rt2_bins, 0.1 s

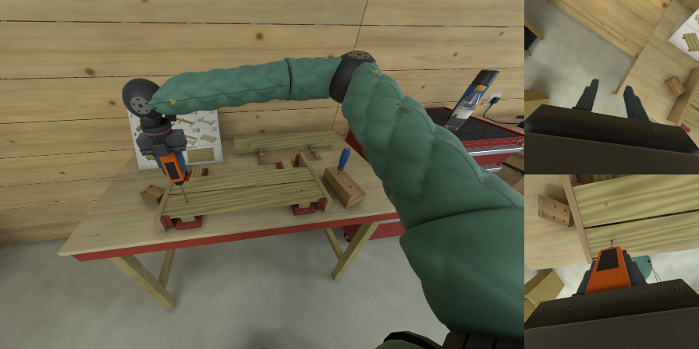R 609 193 220, 2 0 -100, 8 -100 0, 42. L 499 660 303, 51 18 -84, 34 -94 1, 46. Base. Head -9 39. Camera 141 -7 552, 76 -12 -63, -16 -99 1

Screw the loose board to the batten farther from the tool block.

0 128 128 128 128 128 128 181 128 128 128 128 128 128 149 128 128 128 128 128
